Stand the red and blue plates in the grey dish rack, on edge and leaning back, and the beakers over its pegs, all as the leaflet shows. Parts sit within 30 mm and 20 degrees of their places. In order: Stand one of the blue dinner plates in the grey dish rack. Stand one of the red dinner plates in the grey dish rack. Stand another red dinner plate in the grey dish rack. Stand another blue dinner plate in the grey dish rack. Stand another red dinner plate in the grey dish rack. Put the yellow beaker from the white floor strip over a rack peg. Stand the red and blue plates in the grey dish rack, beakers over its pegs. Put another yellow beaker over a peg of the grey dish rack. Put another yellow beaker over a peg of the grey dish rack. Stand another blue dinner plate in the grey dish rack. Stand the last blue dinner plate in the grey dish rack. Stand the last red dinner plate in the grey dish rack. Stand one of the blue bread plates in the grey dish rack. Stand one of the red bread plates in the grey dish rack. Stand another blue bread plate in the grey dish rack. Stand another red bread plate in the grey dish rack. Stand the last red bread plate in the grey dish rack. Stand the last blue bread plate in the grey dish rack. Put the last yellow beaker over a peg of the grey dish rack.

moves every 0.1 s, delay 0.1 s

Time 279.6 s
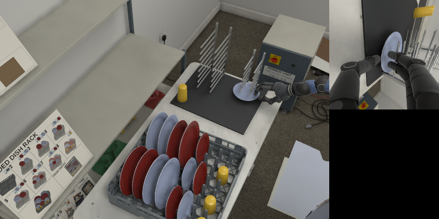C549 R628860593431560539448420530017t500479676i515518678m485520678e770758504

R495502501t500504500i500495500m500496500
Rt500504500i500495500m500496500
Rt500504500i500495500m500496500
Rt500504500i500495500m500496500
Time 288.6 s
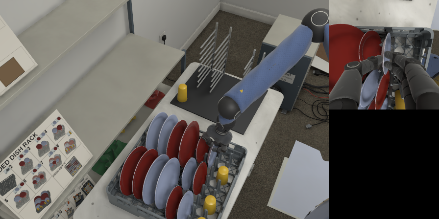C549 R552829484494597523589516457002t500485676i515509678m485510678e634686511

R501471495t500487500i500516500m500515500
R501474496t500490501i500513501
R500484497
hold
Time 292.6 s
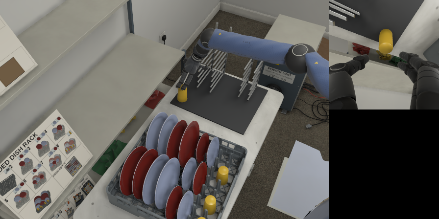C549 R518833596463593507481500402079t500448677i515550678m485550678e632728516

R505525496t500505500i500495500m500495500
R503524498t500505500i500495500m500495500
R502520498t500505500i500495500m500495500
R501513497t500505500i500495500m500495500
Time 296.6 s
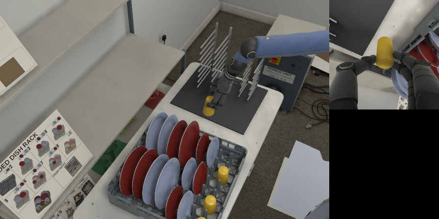C549 R555818542462593500502501400038t500470676i515531678m485529678e691715530

R533486439499493499500e532493498
R530491436499493499500e527497498
R525494434498494500500e520501498
R520498432498495500500e513501499
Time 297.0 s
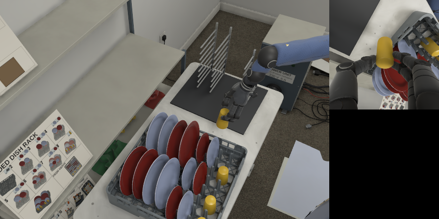C549 R568813517462593497512502401038t500470676i515531678m485529678e705712530

R515504434
R509506440499498499500
R504507451499498499500
R501507465
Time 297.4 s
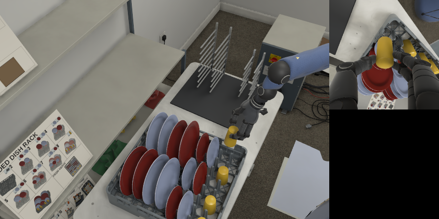C549 R574814492463593495515501401038t500470676i515531678m485529678e707712530

R500504479
R500501490
hold
hold
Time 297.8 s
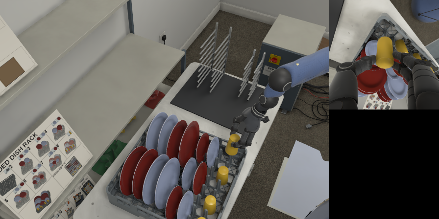C549 R575816485463593495516501401038t500470676i515531678m485529678e704714530

hold
hold
hold
R498499499
hold
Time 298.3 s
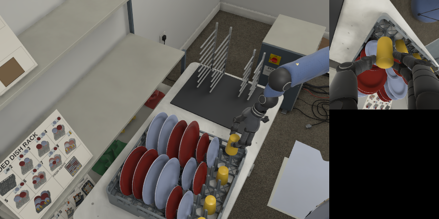C549 R575816485463593494516500401038t500470676i515531678m485529678e704714530

hold
hold
R502507498e504503500
R503517498
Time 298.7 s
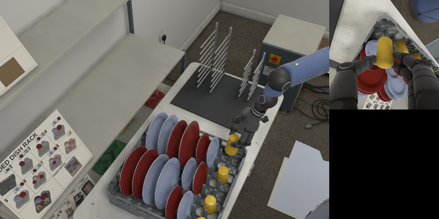C549 R574817485463593494516500401038t500470676i515531678m485529678e703714530

R503528499
R501535499
R500539498
R501538498
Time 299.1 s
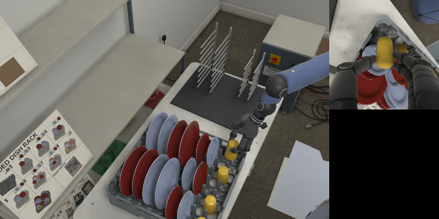C549 R575829485463593494516500401038t500470676i515531678m485529678e703721530

R500529499e501519500
R500519499
R500508499
hold
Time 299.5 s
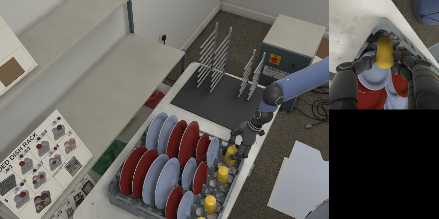C549 R575841485463593494516500401038t500470676i515531678m485529678e702729531

R500498499
hold
Rt500511497i500489497m500491498
R499500499t500504499i500496499m500497499
Rt500499500i500501500m500501500
R500498499t500498500i500502500m500502500
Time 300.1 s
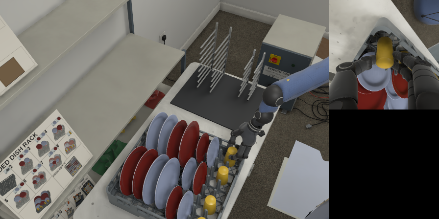C549 R575841485463593494516500401038t500469676i515531678m485529678e702730531

R500495499t500497500i500503500m500503500
R500487498t500496500i500504500m500504500
R500478498t500489500i500511500m500512500
R500464498t500486500i500514500m500515500
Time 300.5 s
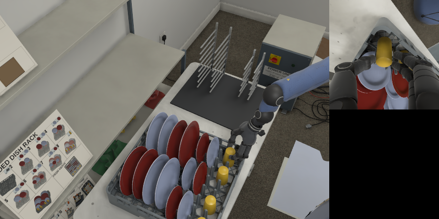C549 R575839485463593494516500401046t500465677i515534679m485533678e703729531

R502454497e507470499
R507445494t500494500e513463498
R513443491i500502499e517462496
R516445491e521467495
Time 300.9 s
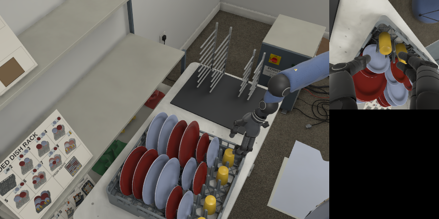C549 R577822484463593495516501401072t500452677i515547679m485547678e705717530

R515450492e519469494
R511462493
R507475494
R503487497
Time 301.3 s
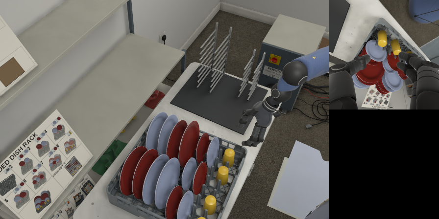C549 R583802481463593495516501401074t500451677i515548678m485547678e712704528

hold
hold
hold
hold
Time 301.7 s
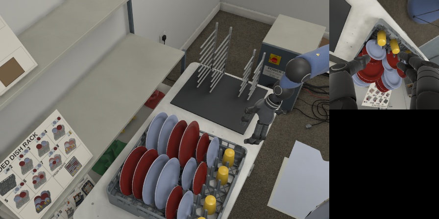C549 R584799481463593494516500401074t500451677i515548678m485547678e713702527

hold
hold
hold
hold
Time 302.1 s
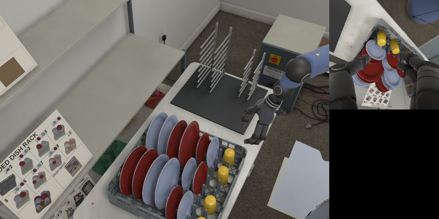C549 R584799480463593494516500401074t500451677i515548678m485547678e713702527

hold
hold
hold
hold
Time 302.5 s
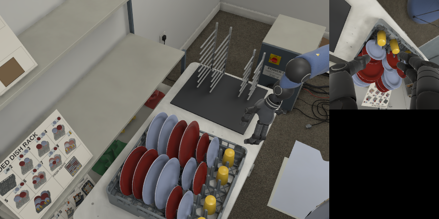C549 R584799480463593494516500401074t500451677i515548678m485547678e713702527

done
